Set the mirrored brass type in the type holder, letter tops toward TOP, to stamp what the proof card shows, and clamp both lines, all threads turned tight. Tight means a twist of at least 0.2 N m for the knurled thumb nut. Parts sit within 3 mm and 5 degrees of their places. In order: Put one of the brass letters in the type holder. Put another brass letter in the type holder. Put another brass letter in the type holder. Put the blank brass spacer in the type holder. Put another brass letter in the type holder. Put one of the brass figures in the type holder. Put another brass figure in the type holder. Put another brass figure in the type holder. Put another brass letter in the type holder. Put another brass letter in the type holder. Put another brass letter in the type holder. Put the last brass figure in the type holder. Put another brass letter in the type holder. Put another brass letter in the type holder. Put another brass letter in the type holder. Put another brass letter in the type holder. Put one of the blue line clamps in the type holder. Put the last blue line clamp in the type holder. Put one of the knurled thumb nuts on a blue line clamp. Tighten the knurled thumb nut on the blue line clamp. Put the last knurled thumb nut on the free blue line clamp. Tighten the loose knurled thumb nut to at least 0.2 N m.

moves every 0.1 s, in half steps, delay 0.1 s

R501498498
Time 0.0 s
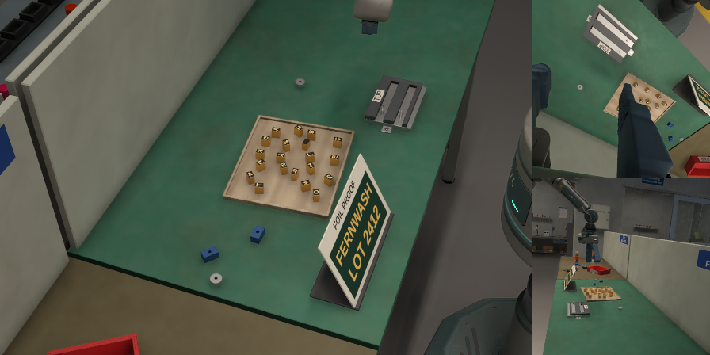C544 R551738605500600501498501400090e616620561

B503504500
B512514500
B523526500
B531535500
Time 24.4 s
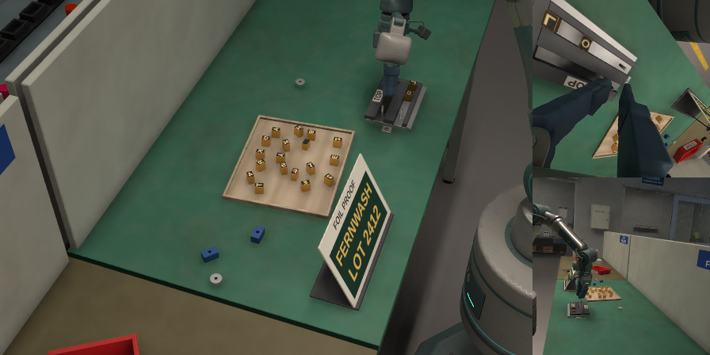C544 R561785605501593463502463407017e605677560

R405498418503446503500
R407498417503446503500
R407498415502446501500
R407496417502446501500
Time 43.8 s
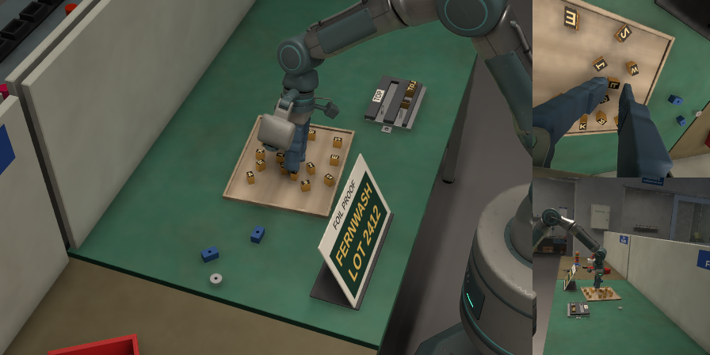C544 R508793558491596473468472409022e585679540

hold
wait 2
R501506496
R500516492
R500522492
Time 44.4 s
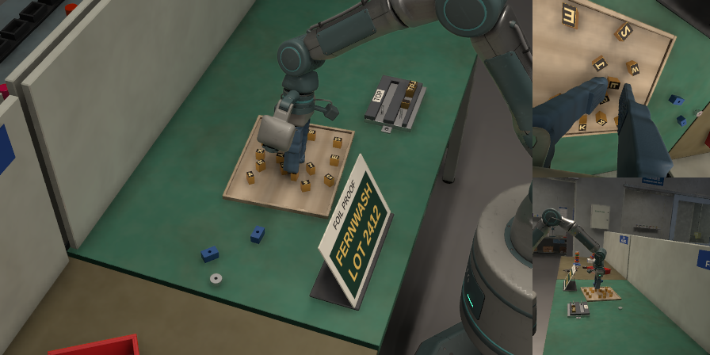C544 R508795557491596473468472409022e584679541

R501518496
R502512501500500500500
R503506503
hold
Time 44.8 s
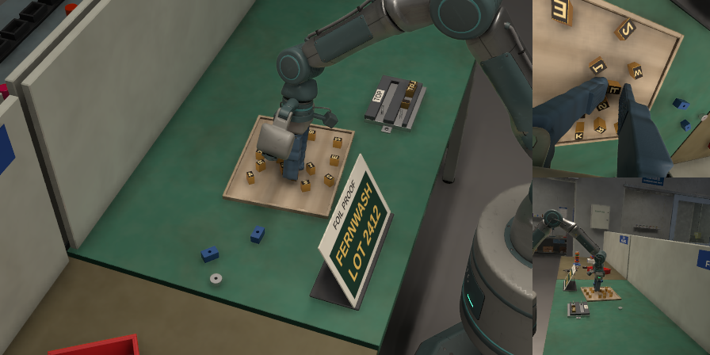C544 R508798557491596473468471409022e583681541

hold
R501498498500500500491
hold
hold
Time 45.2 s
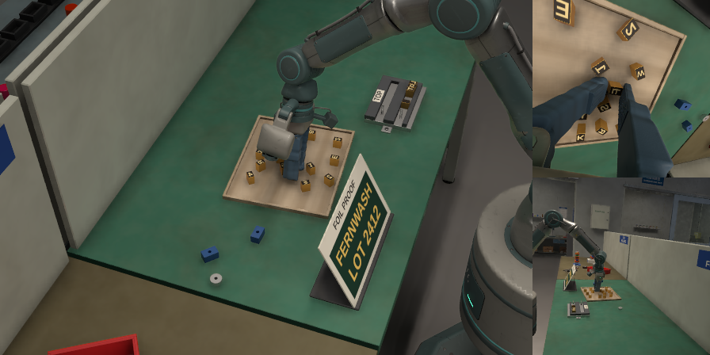C544 R508799557491596473468471410018e583681541

hold
hold
R502496499500500500492
hold
hold
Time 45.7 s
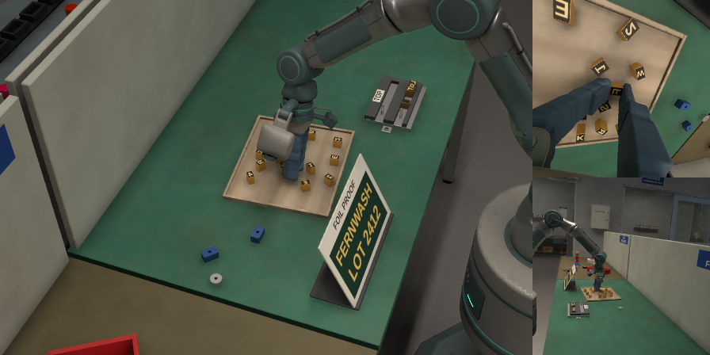C544 R508798558491596473468471410018e583681542

R501498498500500500504
R501496498
R501488498
R504476499
R507458502501494502500
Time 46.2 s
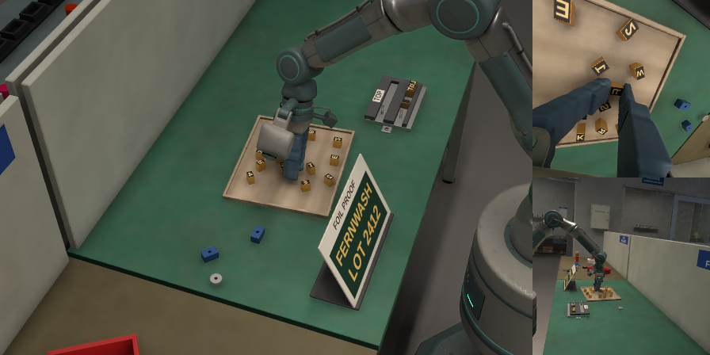C544 R508797557491596473468471410018e583680541

R513446511501484502500
R534446532500472500500
R553456556499462498500
R571472578500456500500
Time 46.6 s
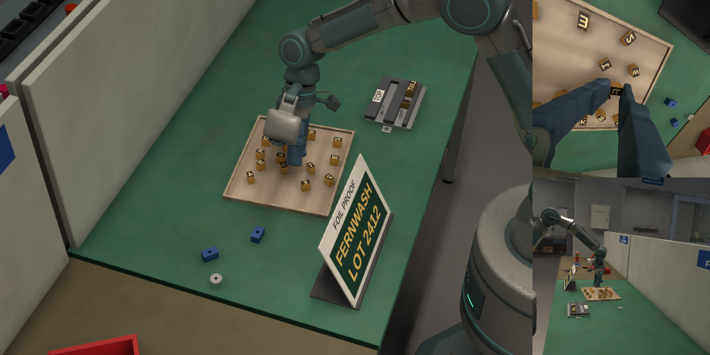C544 R513788562494596472482471406018e588677542

R582486588500452500500
R587494591499450498500
R587498591501448498500
R585498591502448499500
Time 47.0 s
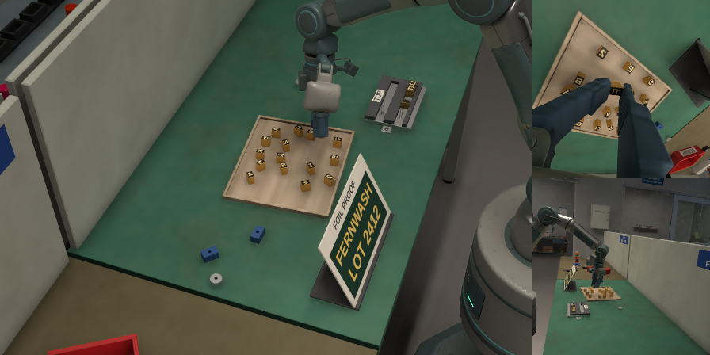C544 R529785581504596471515471406018e593678550

R585498593502448499500
R588498594502448499500
R588500594501448498500
R588498594501448498500
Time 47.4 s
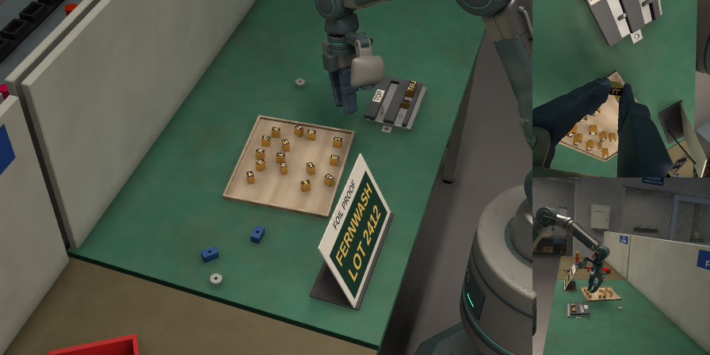C544 R549785603515596475552471420018e597680558

R586500595502448499500
R586500597502448499500
R583504593502450499500
R572508582502452499500
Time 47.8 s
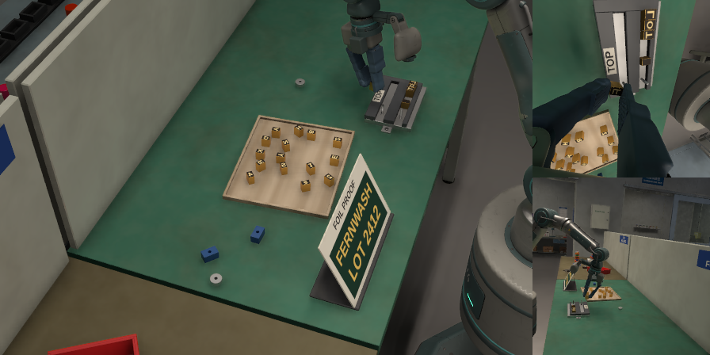C544 R564785620522596481575471441018e601682565

R557514565502456499500
R539516543502466499500
R523518525502478499500
R511510509
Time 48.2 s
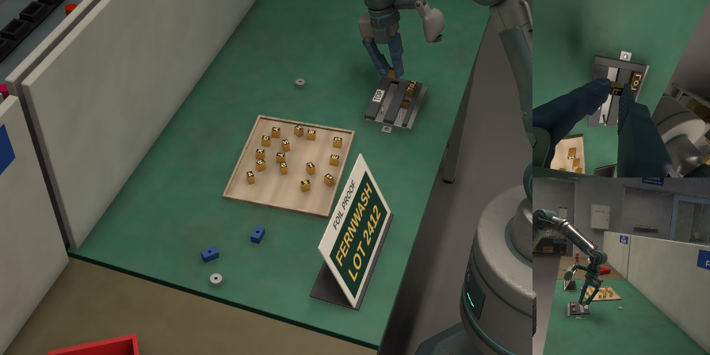C544 R574788633527596488588471463018e603684570

hold
hold
hold
hold
R502506499
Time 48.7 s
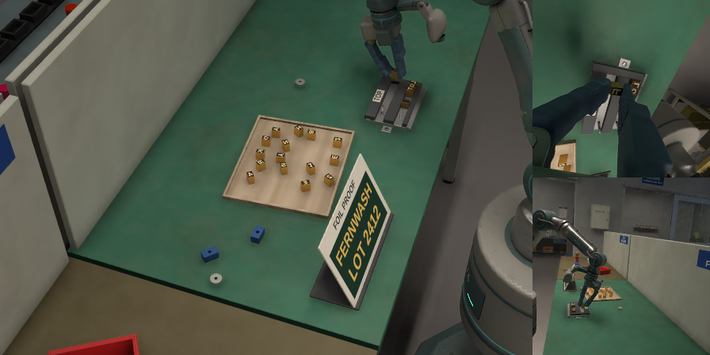C544 R575789634527596489589471465018e603684570

R502514499
R504518499500502500500
R503516497
R504516499
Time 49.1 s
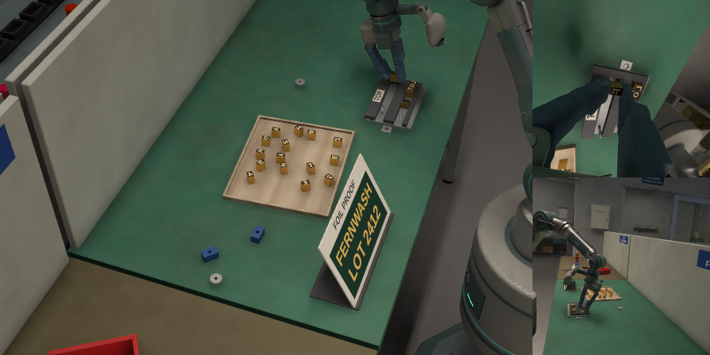C544 R575793634527596489589471465018e602685571

R502514499
R502510501
R503504503
R502502501
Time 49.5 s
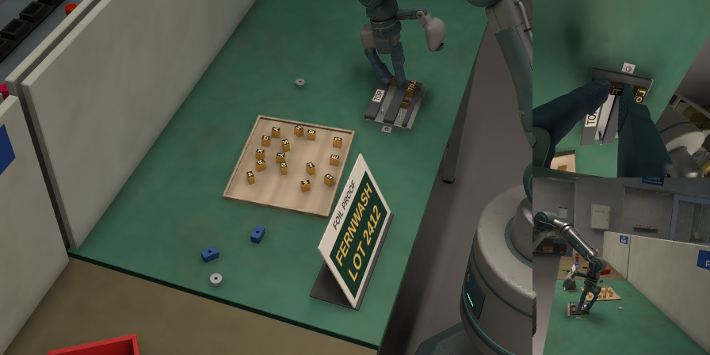C544 R575796634527596489589471465018e601686572

R502504499
hold
hold
R502500499500500500510
R502500499500500500504
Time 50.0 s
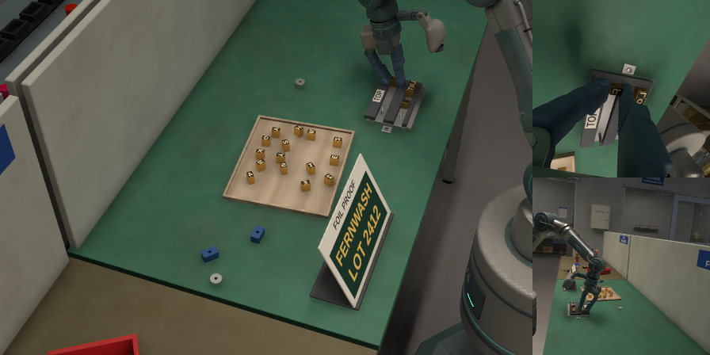C544 R575797634527596489589471465018e601687572

hold
hold
hold
R502498499
R504492499
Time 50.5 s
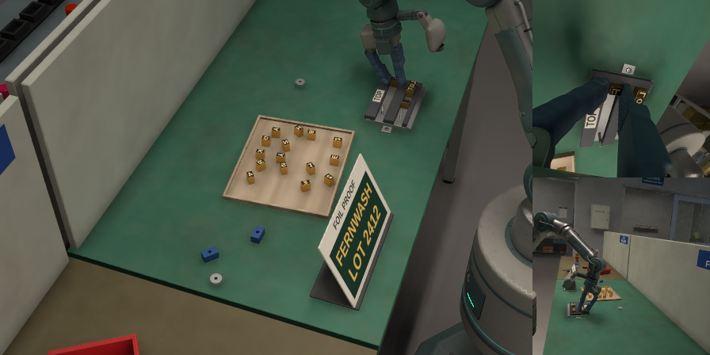C544 R576796634527596489589471465020e601687572

R504484499
R501474496
R497460490500502500500
R490450480499504498500
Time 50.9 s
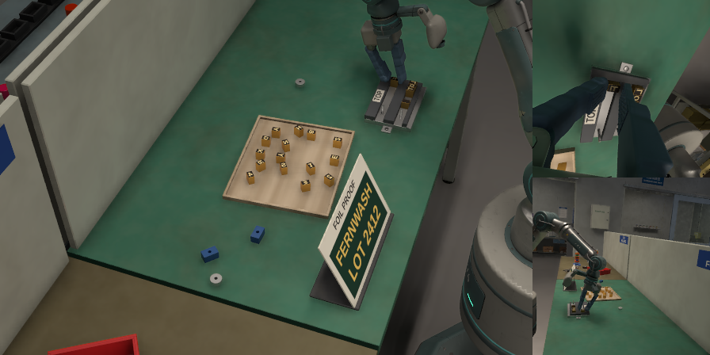C544 R575790634527596489589471464022e602685571

R475454455499508496500
R460464428499512496500
R450478406498514494500
R445488395497514495500
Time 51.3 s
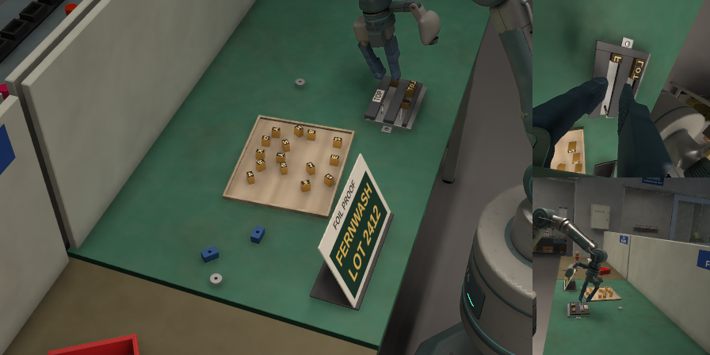C544 R566784618529595486584467457022e601680563

R440494392494516493500
R440496394494516493500
R440496392495516495500
R440496392497516495500
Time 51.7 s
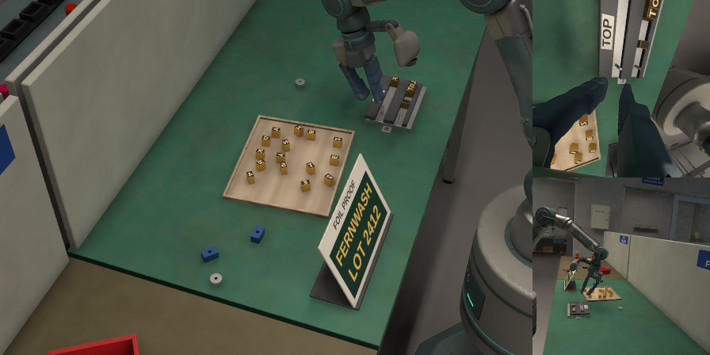C544 R554784596531593480577463449022e595679554

R442496391495516495500
R440498392495516495500
R440496394495516495500
R438498394495516495500
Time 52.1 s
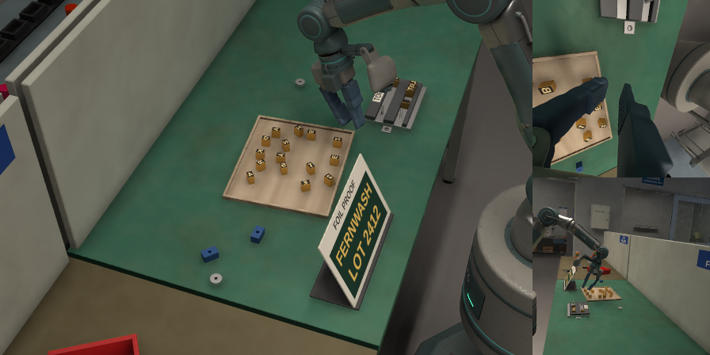C544 R543784577533591475570459442022e590678547

R438504394493518498500
R441512398493518498500
R452526416495516497500
R464536437495514497500
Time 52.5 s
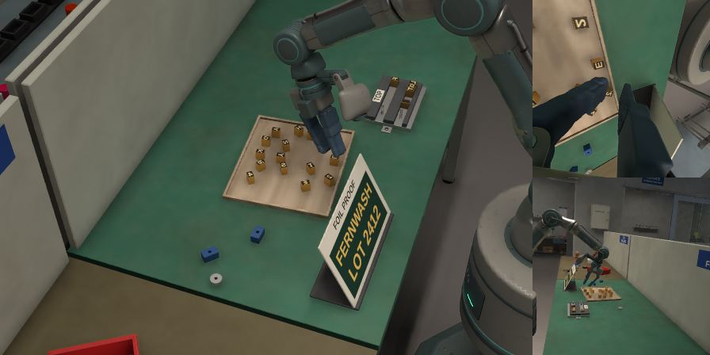C544 R530788555532589468561454435022e583681541

R480536464495510497500
R491528484496506499500
R497516495
R501504498499502502500
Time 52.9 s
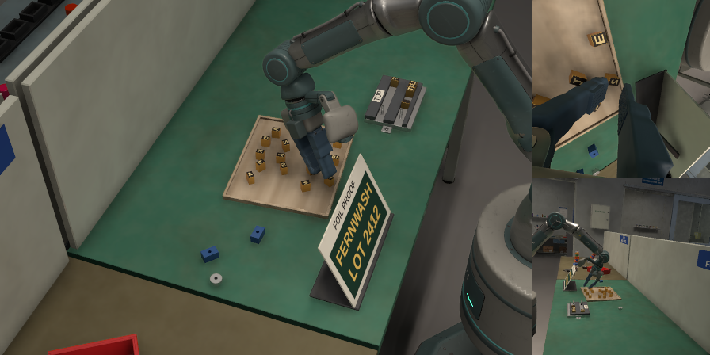C544 R528793552532588465558452434022e578684542

R501498498
hold
hold
hold
hold
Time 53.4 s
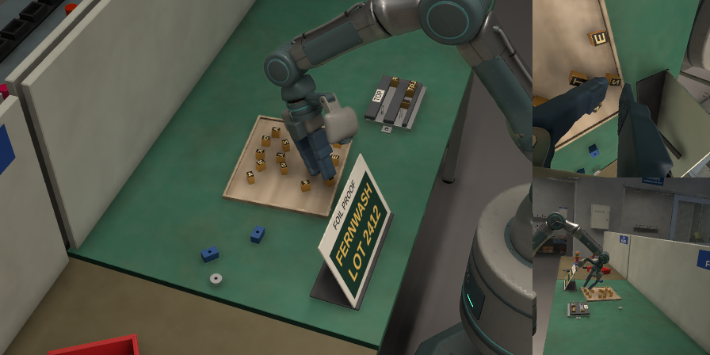C544 R528793552531588464558452434022e579684542

R500498500
hold
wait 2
R507506494
R509516489
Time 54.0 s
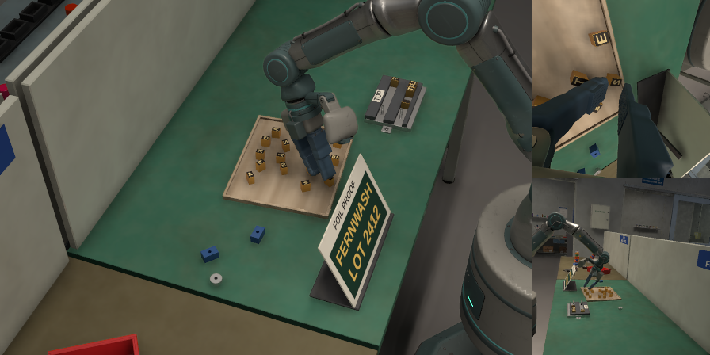C544 R528793552531588464558452434022e578684542

R508516490500498500500
R503510495
R500506500
R499504502
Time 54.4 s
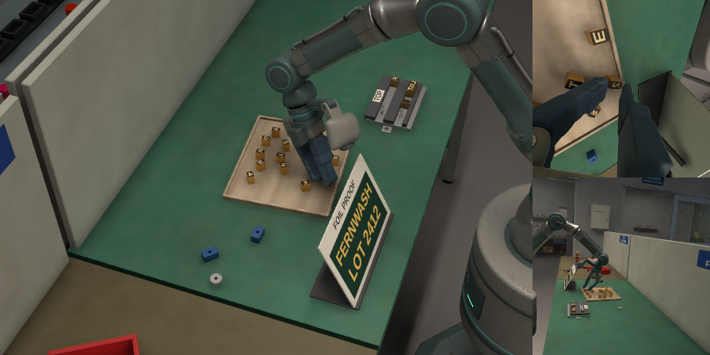C544 R528797551532588464559452435022e577685542

R501502502
hold
R502500499500500500490
hold
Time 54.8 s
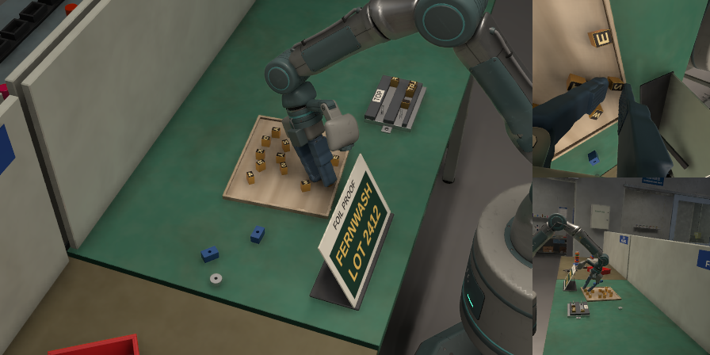C544 R528797551532588464559452435021e577685542

R501498498
hold
hold
R501498498502500499493
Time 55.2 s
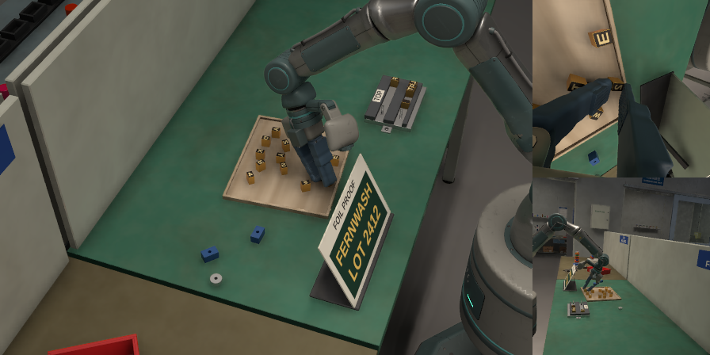C544 R528797551532588464559452435017e577685542

hold
hold
hold
R502486499
R502474499
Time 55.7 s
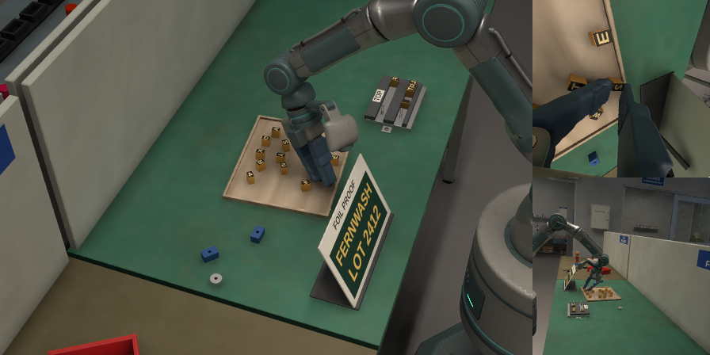C544 R528797551532588465558452434016e577685542

R507456504501498502500
R514446513501494502500
R533446537498490501500
R554458560499486498500
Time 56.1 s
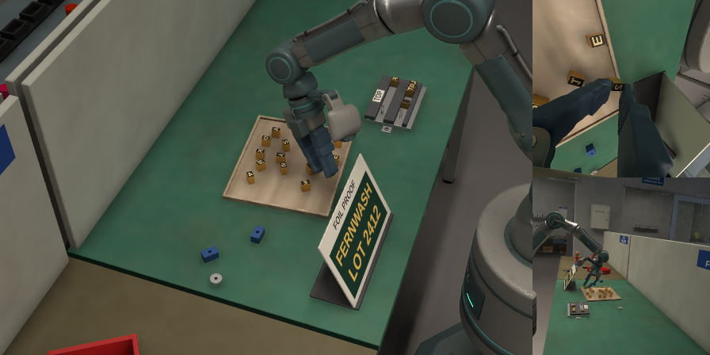C544 R530788553532588466561453436016e582681542

R572474582499482498500
R580486590500480500500
R586494595500478500500
R586498595502478499500
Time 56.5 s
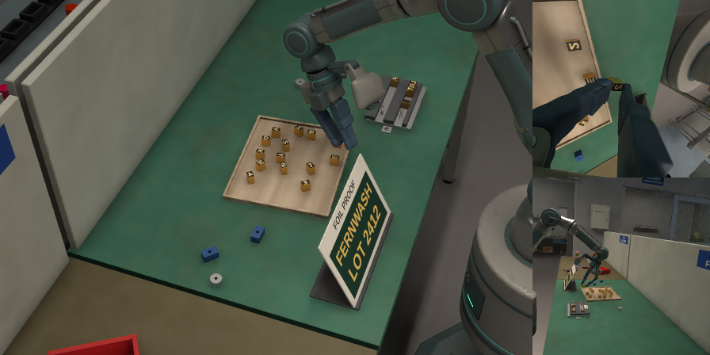C544 R547784573537588470569452446016e590678547

R586498595502478499500
R584500595502478499500
R586500597502478499500
R584502595503478497500
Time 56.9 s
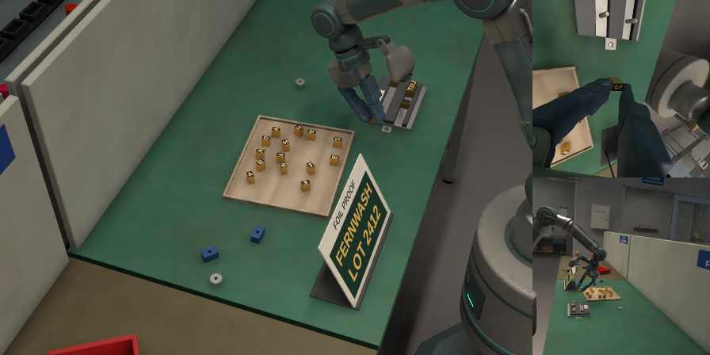C544 R562784591540588475576453456016e596678554

R574508582503480497500
R557514565502482499500
R538518541502486499500
R523518523502490499500
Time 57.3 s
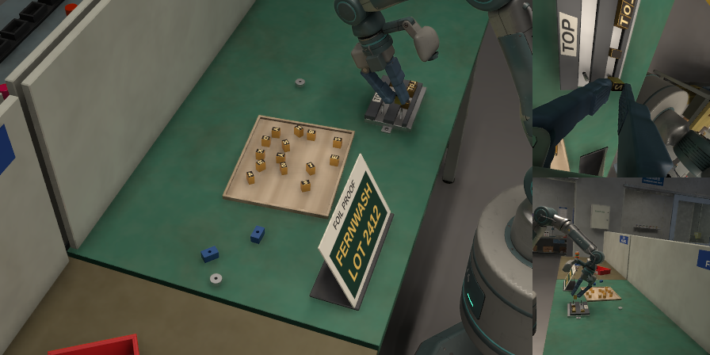C544 R575786607543588481581452466016e599679559

R511512509
hold
hold
R501496498
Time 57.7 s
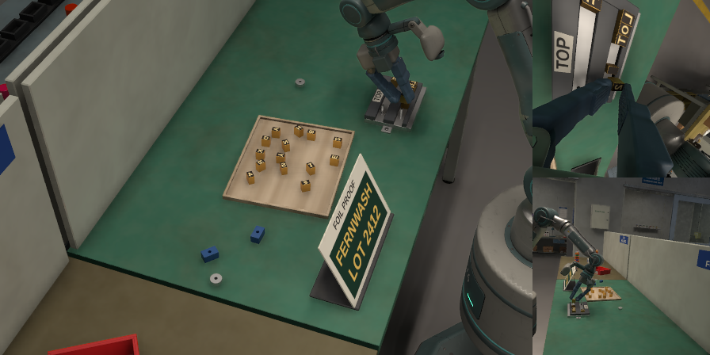C544 R577789609545588483582452468016e599680560

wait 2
R502504499
R502510499500502500500
R502516499
R502516499
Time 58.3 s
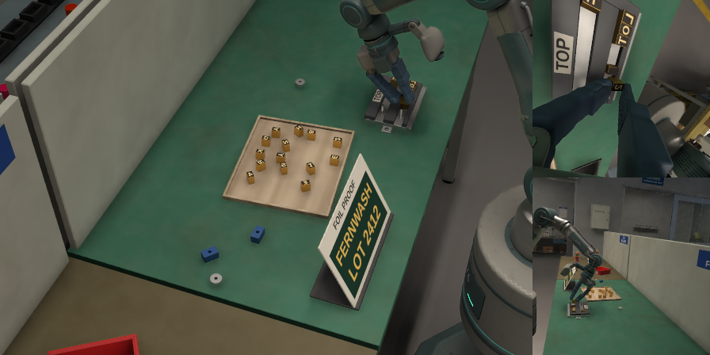C544 R577790609545588482581452467016e598681561

R502516499
R502512501
R504506507
R506502513
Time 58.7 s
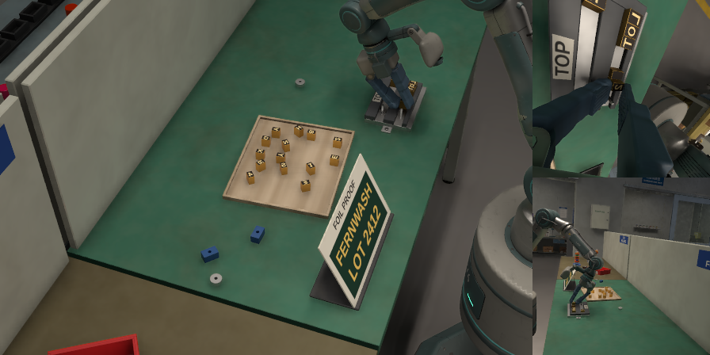C544 R578793610545588482581452467016e598682563

R507500517
R509496516
R508496514
R506496515
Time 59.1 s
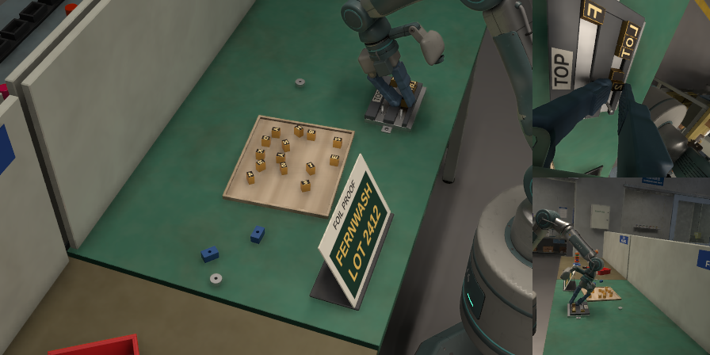C544 R579794613545588482581452467016e598683565

R506498515
R508498514
R507500511
R504502507
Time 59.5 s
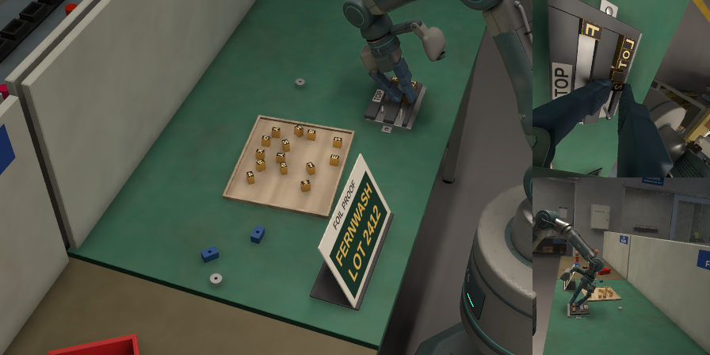C544 R580794617545588482581452467016e598684566

R502504501
R502504499
hold
hold
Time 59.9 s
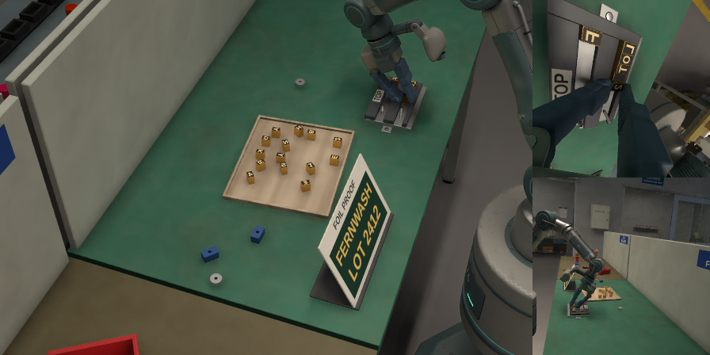C544 R580795617544588482581452467016e598684567

R502500499500500500510
R502500499500500500506
hold
hold
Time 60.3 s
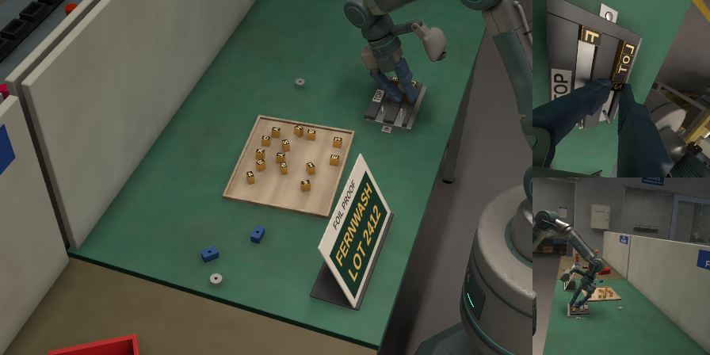C544 R581795617544588482582452467020e598684567

hold
R502498499
R501494498
R501486498
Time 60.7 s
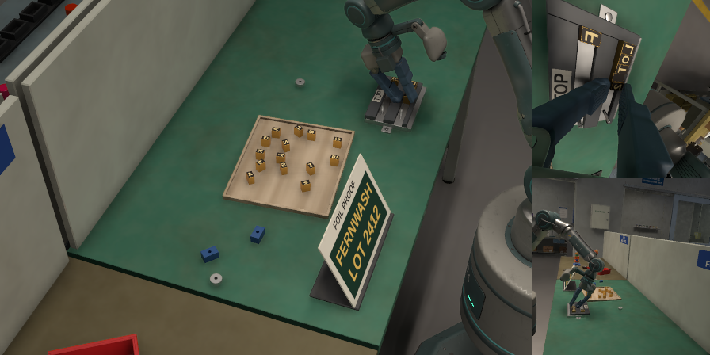C544 R580794617544588482582452467021e598684567

R501476496
R494460493500504500500
R481450484501508502500
R456456468501514504500
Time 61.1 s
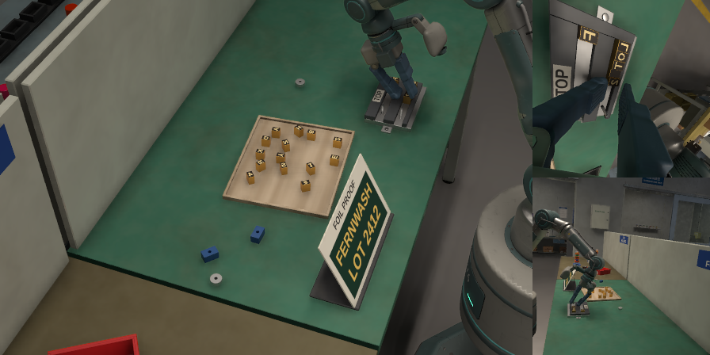C544 R579789617544588482581452466022e600682564

R431470450503518503500
R408484436503522503500
R398494430502524506500
R396498429502526506500
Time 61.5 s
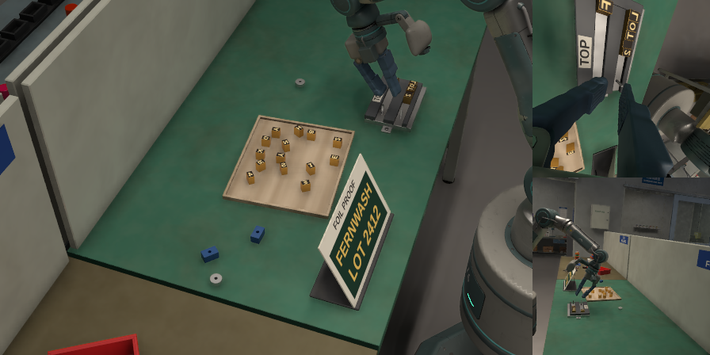C544 R561784604538590477576456452022e594681559

R394500429503526505500
R393500427503526505500
R393500427503526505500
R394500429503526505500
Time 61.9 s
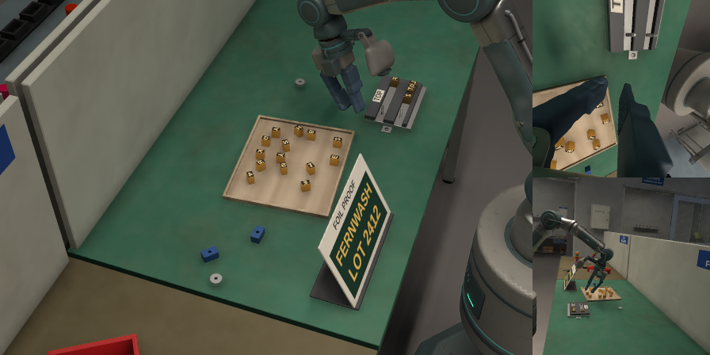C544 R541784591532591474568459440022e586684554

R394500429504526507500
R396500429504526507500
R396500431503526505500
R394500431503526505500
